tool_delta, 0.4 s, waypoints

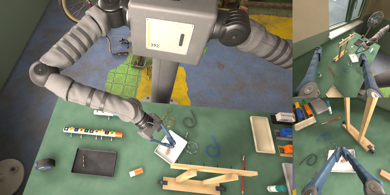R 106 795 195, 69 61 -39, -49 1 -87, 0. L 499 427 175, -77 44 -47, -52 0 86, 124. Camera 911, 0 88 47, 100 0 0

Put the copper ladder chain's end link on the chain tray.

R438473542500500500499
